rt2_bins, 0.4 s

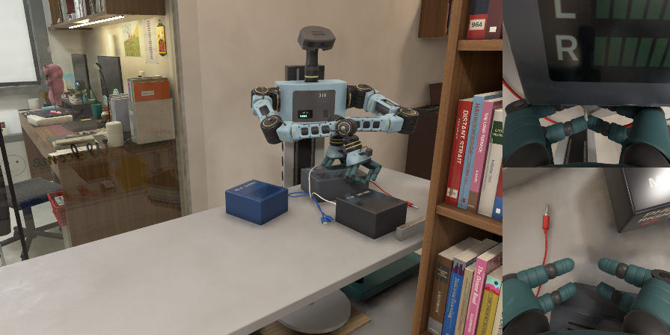R 593 91 64, 34 29 -90, 32 -93 -18, 26, tips 19 -21 109, 19 21 109, -19 21 109, -19 -21 109. L 358 43 24, 0 0 -100, 21 -98 0, 6, tips 19 11 107, 19 -11 107, -19 -4 107, -19 6 108. Base. Camera 1893 -429 559, -95 7 -30, 8 100 -2

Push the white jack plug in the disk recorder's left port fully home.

0 128 128 128 128 128 128 195 128 128 128 128 128 128 128 128 128 128 128 128 127 128 128 128 128 128 255 128 128 128 128 128 128 128 128 128 128 128 128 128 128 128
